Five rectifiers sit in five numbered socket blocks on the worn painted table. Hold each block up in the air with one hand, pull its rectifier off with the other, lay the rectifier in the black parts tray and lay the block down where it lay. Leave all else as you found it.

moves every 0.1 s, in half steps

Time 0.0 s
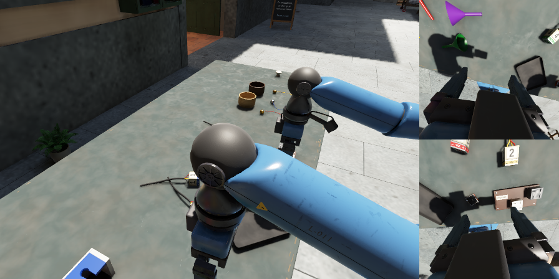C535 R556615390500600500535500594094e631568364 L503603305500600500535500594094e575560273

R500500500500500500462 L500500500500500500462
R493490498502500506500 L497498511501502502500
R484476497505498515500 L495496529504506505500
R473464496508496525500 L490494554505512509500
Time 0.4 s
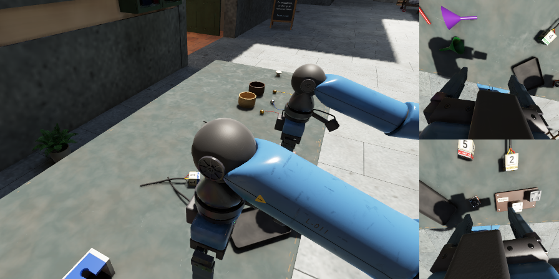C535 R554612390492600503534500594074e632569363 L502602309498600502538499592087e575560274

R467456494510496530500 L484494579508518512500
R464454493511496534500 L480492595511522515500
R464452493511496534500 L480490599511522515500
R465450495511496534500 L478490602509522516500
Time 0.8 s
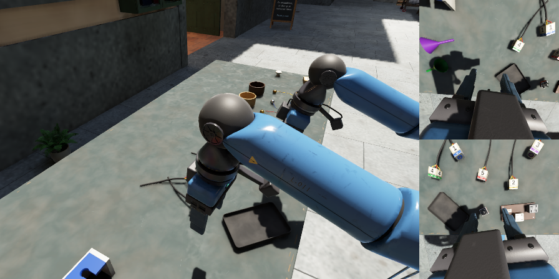C535 R546601388467594510531500595056e638570361 L498601330488599510553498585056e572557281

R465448495511494534500 L478490602510524518500
R464450493510494532500 L480490599512524517500
R464448493511496534500 L480490599512522517500
R466448492511496534500 L482492586511520513500
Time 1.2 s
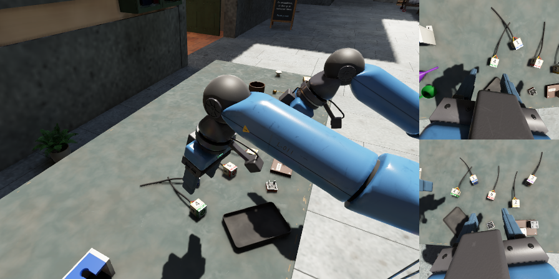C535 R538590387444581516528500596056e642571359 L494599352479596520567499574056e569551290

R466448492511496534500 L488494567508516510500
R466446492511496534500 L492496540504508507500
R466448492511496534500 L496496514
R466446492511494534500
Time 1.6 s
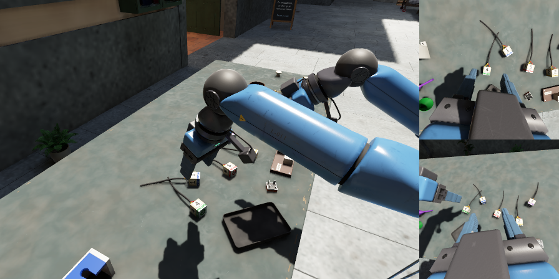C535 R530578385425562521525498597056e646571358 L492598359476594524571500571056e568548295

R467446490511494534500
R469444489511496534500 L500500500
R470444491511496534500
R472450492510496530500
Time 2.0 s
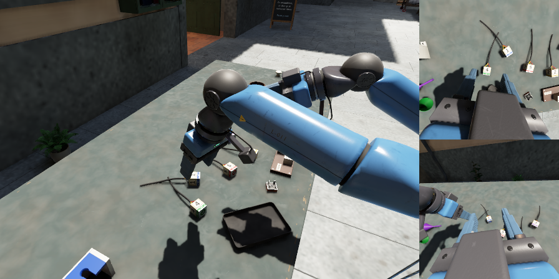C535 R523566383411540522522496597056e649571357 L492598359476594524571500571056e568548295

R477458495508496525500
R486472496506498517500
R495488497
R499498498
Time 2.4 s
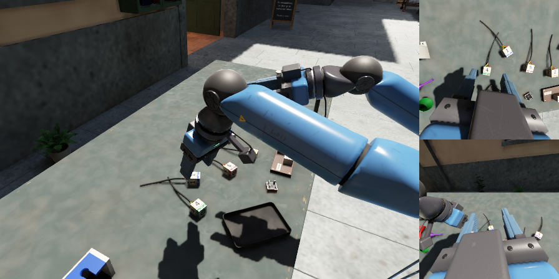C535 R520561382407530522521495598056e649571357 L492598359476594524571500571056e568548295

hold
hold
R500506500 L500504500
R500518500e500518500 L500518500e501520497
R500534500e500536500 L502534499e501538497
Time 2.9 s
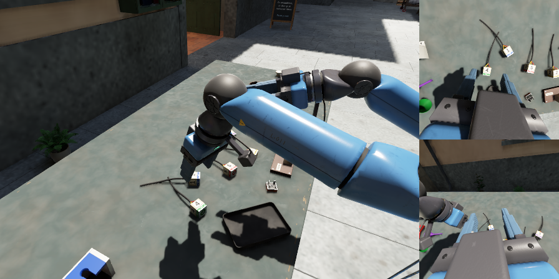C535 R520564382407530522521495598056e649573357 L492601359476594524571500571056e568549295

R500544500e502544499 L502546499500502500500e501546497
R500552500e504542499 L498550501e501542497
R500548500e504540499 L500548500e500542500
R500540500e502540499 L500540500e500540500
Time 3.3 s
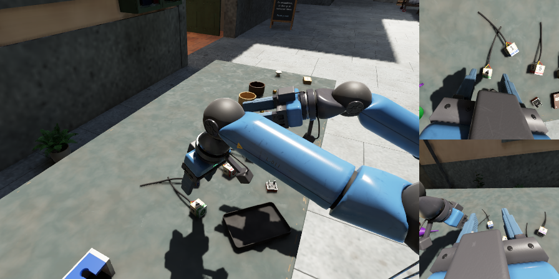C535 R520575382407530522521495598056e649582357 L492612359476594524571500570056e568559294

R502536499e500540500 L500538500e500540500
R502538499e500540500 L500538500e500542500
R500530500e498540501 L500530500e500542500
R500516500e496530501 L500516500e500530500
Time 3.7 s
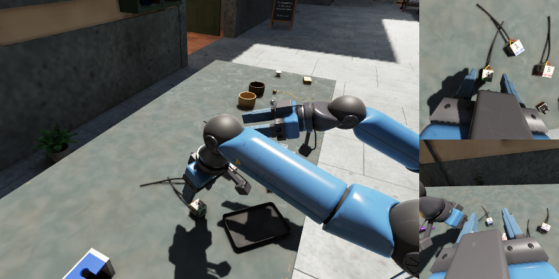C535 R520583382407530522521495598056e649591357 L492619359476594524571500570056e568568294

hold
hold
hold
L502500499
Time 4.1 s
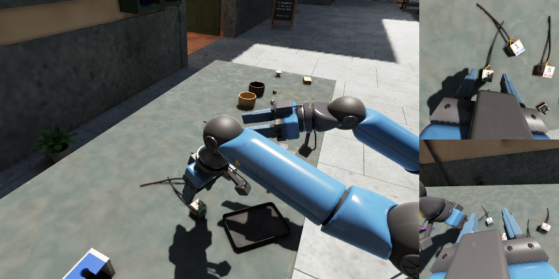C535 R520583382407530522521495598056e649593357 L492619359476594524571500570056e568569294

hold
L498512501
L496528501
L497538503
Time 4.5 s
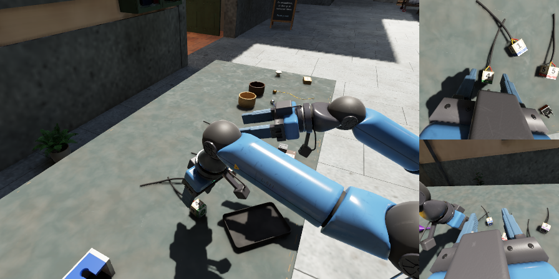C535 R520583382407530522521495598056e649593357 L492624360476594524571500570056e567569295

L495542504
L496538506
L497532503500502500460
L499526503
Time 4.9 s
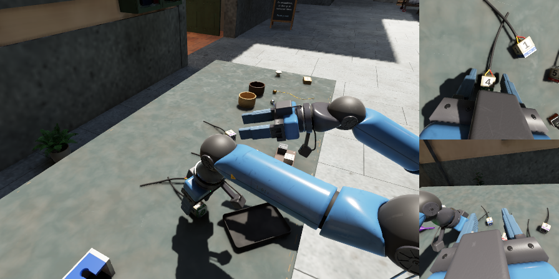C535 R520583382407530522521495598056e649593357 L491632361477594524572500569056e566567296

L499518503
L499508503
L500502500
hold
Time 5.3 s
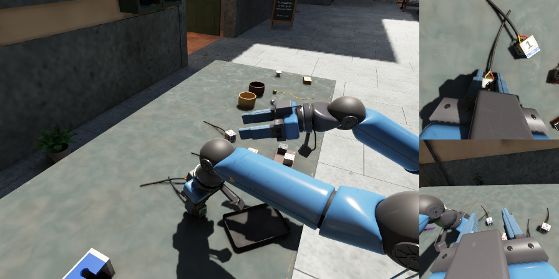C535 R520583382407530522521495598056e649593357 L491634361477594524572500569030e565566296

hold
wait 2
L507496483
L514492466500498500500
L519486460499492496500
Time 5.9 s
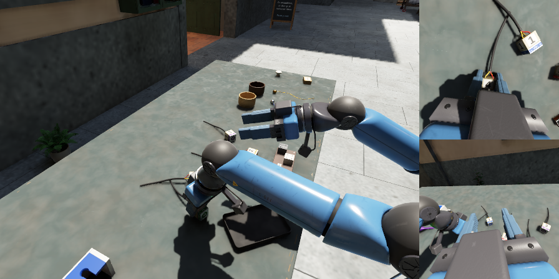C535 R520583382407530522521495598056e649593357 L492633357476594524572500570030e568570293

L517478463497486490500
L515466474494480483500
R500500500 L510456486493476479500
R498500492500498500500 L507450496493474477500
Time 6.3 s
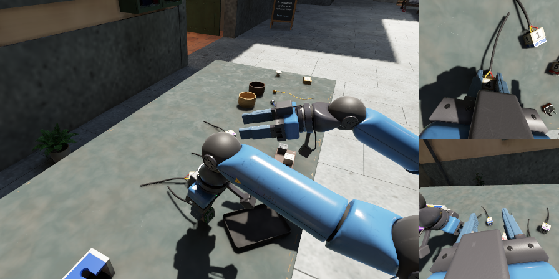C535 R520583382407530522521495598056e649593357 L495626351484597518561495579030e568571292

R496500482500496500500 L506448500493474477500
R494498468500492500500 L505446503493474477500
R490498455500490500500 L504448505493472477500
R487498445500490500500 L502448508493472479500
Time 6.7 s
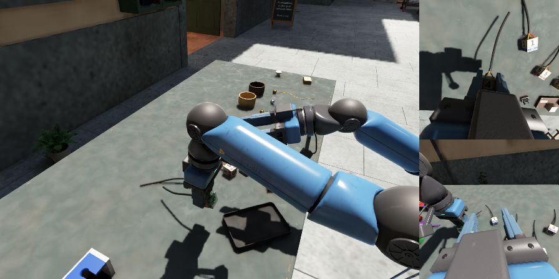C535 R519583376406530517516495599056e648593357 L496614352498599511541491591030e561562297

R487500439500488500500 L504448507493474479500
R484500438500486500500 L504448507493474477500
R483498440498486501500 L502446508493474477500
R483498449498488501500 L503446510493474479500
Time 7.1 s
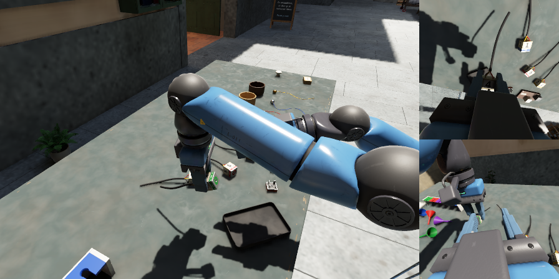C535 R515583362405530508507495600056e646593357 L497603354513599506521491597030e553550302

R484498457500490500500 L503448510493474479500
R481498468500492500500 L504454507494476481500
R481498481500494500500 L504462505495482485500
R485500492 L501478504498490492500
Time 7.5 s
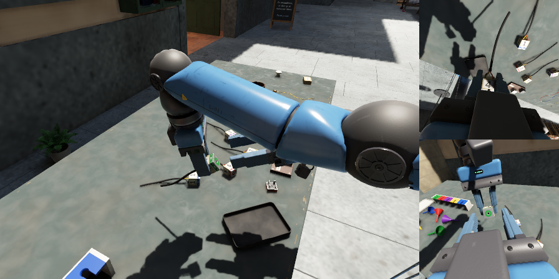C535 R511582355405530502501495600056e642592356 L498593355525597505502494600030e547538305

R487498498
hold
hold
L502498499
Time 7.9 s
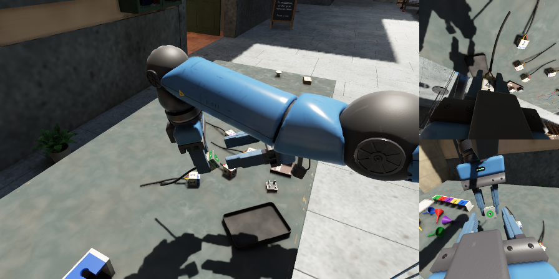C535 R509582355405530502501495600056e640592356 L498592356526596505500495600030e547536305

hold
hold
R490506501 L500500500
R479514500
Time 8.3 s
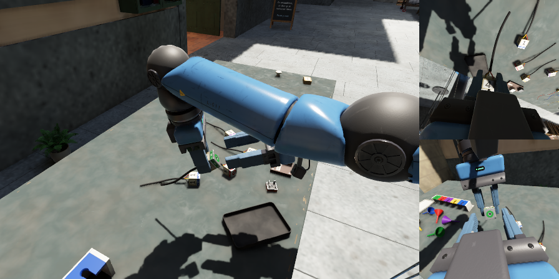C535 R508583355405530502501495600056e640592356 L498592355526596505501495600030e547537305

R475514500501500502500
R477514501501500502460
R484512501
R489508499
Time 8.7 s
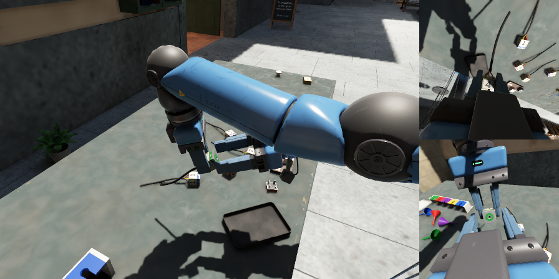C535 R503586355404529502501495600054e636591356 L498592355526596505501495600030e547537305

R496502499
hold
hold
R500500500
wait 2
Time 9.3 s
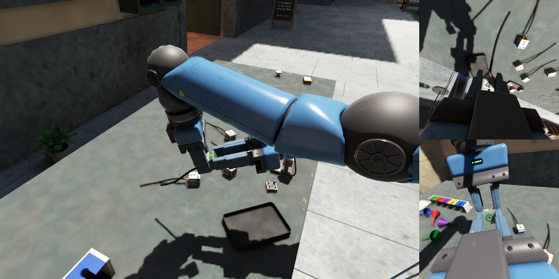C535 R502587355404529502501495600028e636591356 L498592355526596505501495600030e547537305

R506496506495494497500
R512492511493490498500
R510492497504504499500 L497500499500500500500
R507494483513518500500
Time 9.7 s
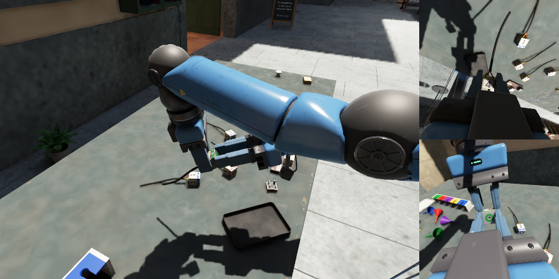C535 R503586356405530501499496600028e636591356 L499592356527596505500495600030e547536306

R506494494503504501500 L494500496501502502500
R507492508490484501500 L494500500
R509492501498496501500 L494500502499498503500
R508494487511514501500 L496500499497496503500
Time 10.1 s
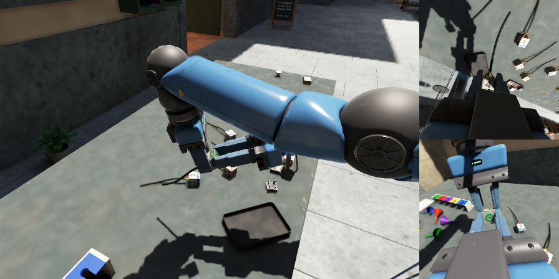C535 R503586355405530501500495600028e636591356 L498592356528596505501495600030e547535306

R507494496503502501500 L495500497501500504500
R507492508490484501500 L494500500505504503500
R508494499498496501500 L496500499501498502500
R508494485511514501500 L495502497494494502500
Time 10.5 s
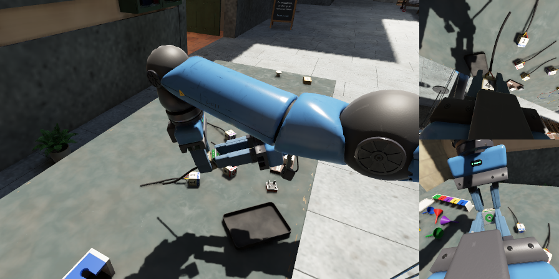C535 R504586355405530501499495600028e636591356 L498592356527596505501494600030e547536305

R508494498502504499500 L495502497499500503500
R508492510489484499500 L494498502506506504500
R508494499498496501500 L494500502501500504500
R508496485511516501500 L495502497494492502500
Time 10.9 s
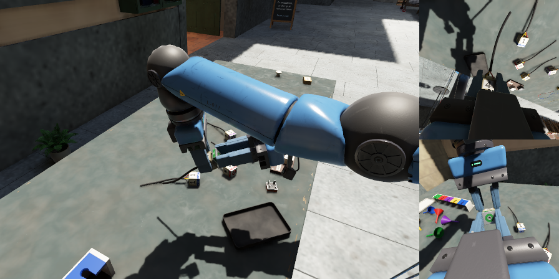C535 R504586355405531501499496600028e636591356 L498592356527596505501494600030e547536305

R507494496503502501500 L495500497499498503500
R506492511489482499500 L494498502507506502500
R507494502497496499500 L494500502501500502500
R508494485511516501500 L495500497494492502500
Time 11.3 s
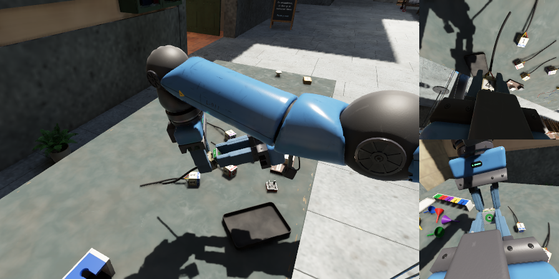C535 R504585355405531500499496600028e636591356 L498592356527596505501495600030e547536306

R515488487507510502500 L495500497497496503500
R518484498496492499500 L496500501503502503500
R514488504
hold
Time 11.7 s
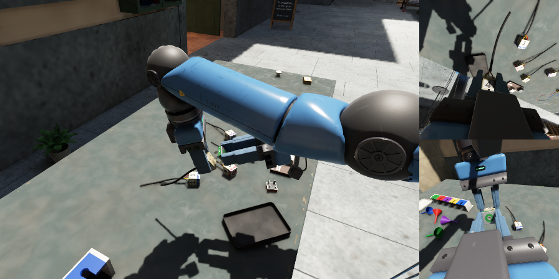C535 R507583355405531502501494600028e638592356 L498592355526596505500495600030e547536305

hold
hold
R515498499501498496500 L499498498
R529498499501498489500
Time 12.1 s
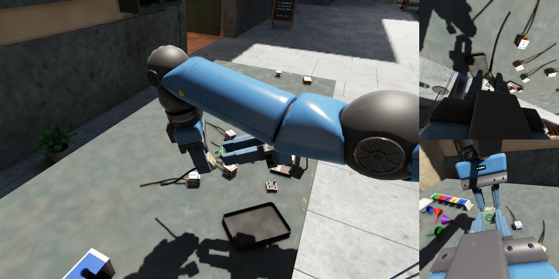C535 R508583355405533502500494600028e639592356 L498592356526596505500495600030e547536305

R544516498501496479500
R554536497501494470500 L502502499500502500500
R554550499502492466500 L499516498502508506500
R552554500503492463500 L498530494504516513500
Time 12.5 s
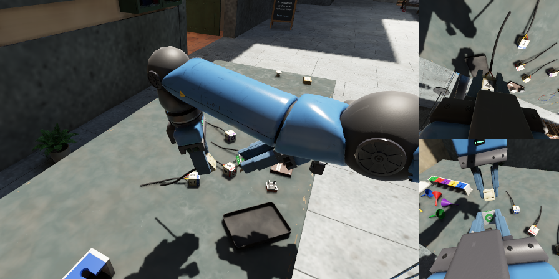C535 R519590354414551498495494600028e643592356 L498594355525597505503494600030e547538305

R551556500503492463500 L498542492506522517500
R550558499503492463500 L498548492507524521500
R548562499503492463500 L498550492507526521500
R544564500503494463500 L497550490507526521500
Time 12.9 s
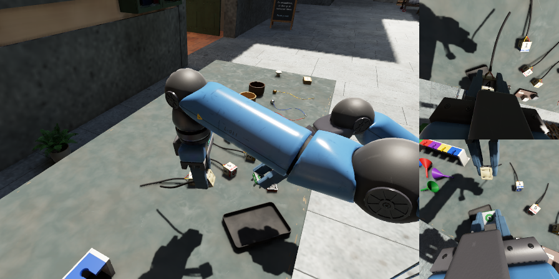C535 R530603354431573495487494599028e644592357 L497604354511599506522491597030e554551302

R538564500503492463500 L497550490507526521500
R531566498503492463500 L498550492507526521500
R525568498503492463500 L496550493507526521500
R521566500502494466500 L496550493507526523500
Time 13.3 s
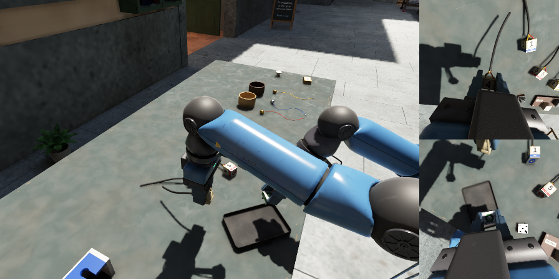C535 R537618354455589493480497598028e640592357 L496615352497599511543492590030e561563297

R517558501502494472500 L497550497507526523500
R511548501501496479500 L497550499507526521500
R504536501501498489500 L494548502507526521500
R500524500501500497510 L493546504507526521500
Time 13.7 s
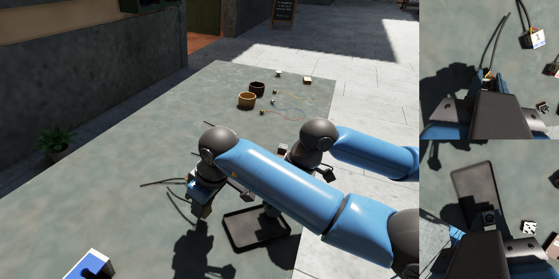C535 R540629354470595493476500597028e635591357 L495627352484597518561496579030e568571292

R500512500500500500508 L492538513506524519500
L488528523507518515500
L485514532504510507500
L485506537
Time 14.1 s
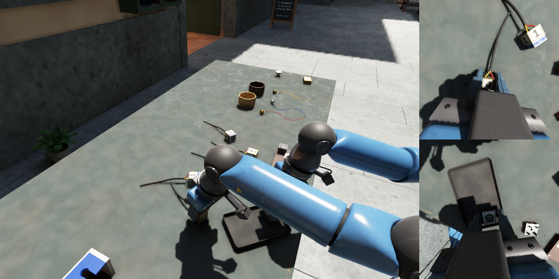C535 R540631354470595493476500597036e636591357 L492633356477594525572500570030e569571292

R500500500 L488504529
L494502519500500500516
L497500509
hold
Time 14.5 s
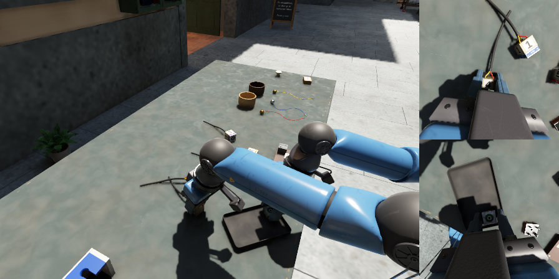C535 R540631354470595493476500597036e636591357 L491634361477594525572500569032e565566296

hold
hold
hold
hold
hold
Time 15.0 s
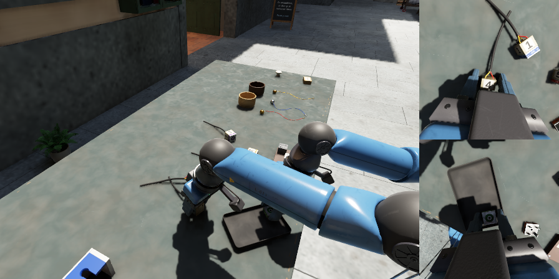C535 R540631354470595492476500597036e636591357 L490634361477594525572500569046e565566296

R502480499 L501482497
R505458503500502500520 L505462496501500502510
R505444509500508500500 L508446498504504505500
R504438518500516500500 L511438501511508507500
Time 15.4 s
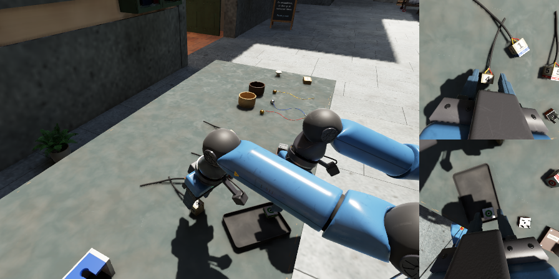C535 R540622356469595494481500598037e635591357 L491625361475593528573500568046e568569294

R497444543502526499500 L516432512517512513500
R489456569502534499500 L524432524522516516500
R481474584500536500500 L532432534525518517500
R479488591501536502500 L538436540525520517500
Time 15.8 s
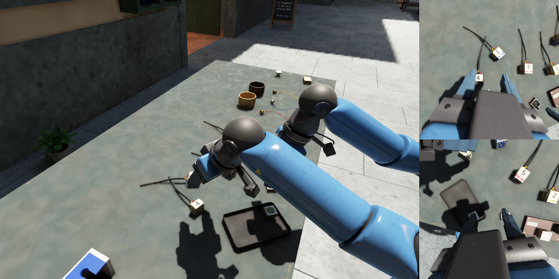C535 R538613371469595502506500600056e629590359 L497609366468583546581499558056e575576289

R479496591501536502500 L541440543525520517500
R479500591501536502500 L541444543523518518500
R479502591502536499500 L534458535519514515500
R478502589502534499500 L525472526514510510500
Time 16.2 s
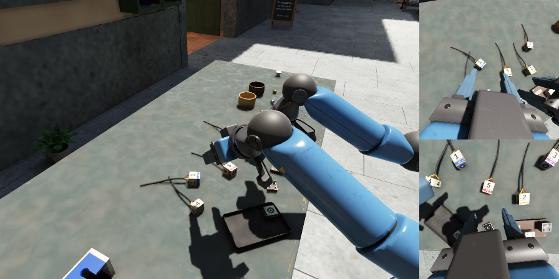C535 R533614391470595511533500594056e623588364 L506599374466571562588501548056e581581286

R478502589501534502500 L511486515508506504500
R478502589501536502500
R479502591503536501500 L500500500
R479502591503536501500
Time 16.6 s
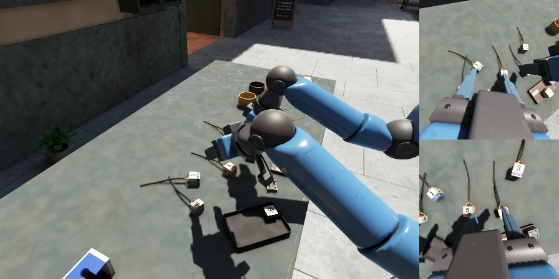C535 R528614412473594519557500582056e616584371 L506598375466569564589500546056e582581286

R480502588501536502500
R480500588501536502500
R480502588503536501500
R480506586503534501500
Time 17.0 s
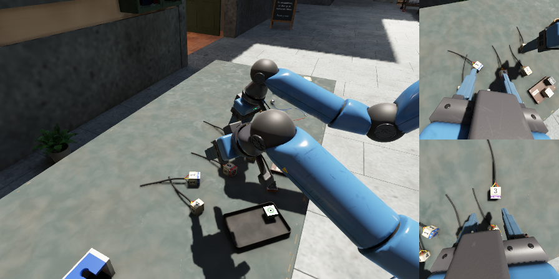C535 R524615432479594526578500563056e607577379 L507598375466569564589500547056e582581286

R481508578501532502500
R486510566501526502500
R489516544500516500500
R493518523500508500500
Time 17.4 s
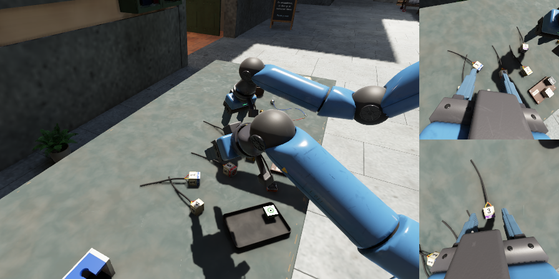C535 R521618444484594529587500549056e600569387 L506598375466569564589500547056e582581286

R497510509
hold
hold
hold
R496516501
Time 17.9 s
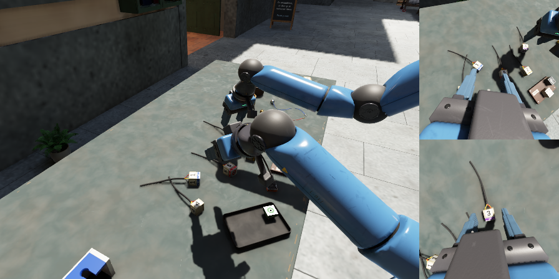C535 R521619445483594529587500549056e599569388 L506598375466569564589500546056e582581286

R493534504502496499500
R492542507
R494542506500496500500
R496536506
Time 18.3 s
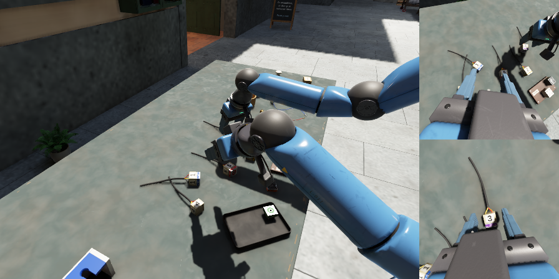C535 R519628446483594530586499551056e598567389 L506598375466569564589500547056e582581286

R497528505501498502460
R499520503
R501516502
R500508500
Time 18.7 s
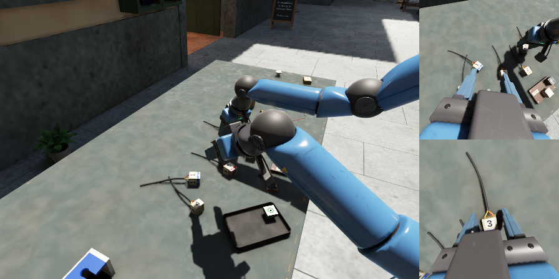C535 R518633447482594530586500552056e597566390 L506598375466569564589500546056e582581286

R500502500
hold
hold
hold
hold
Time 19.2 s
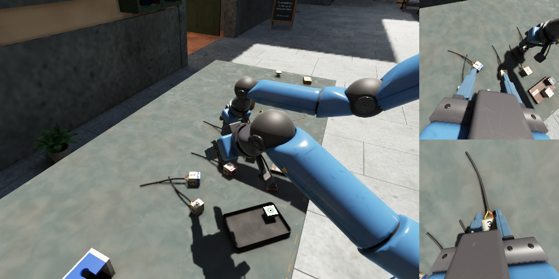C535 R518634447482594530586500552030e597566390 L506598375466569564589500546056e582581286

R500482500
R500462500497500499500
R500448494491502497500
R500440487481506494500
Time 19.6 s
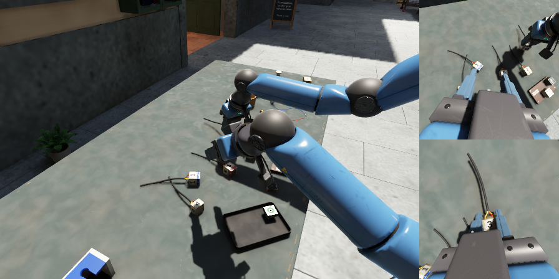C535 R518627447483595527586501551030e597565390 L506598375466569564589500546056e582581286

R498434475474506492500
R493432460469508489500
R491436446467508488500
R489442434467508488500 L501498502501500502500
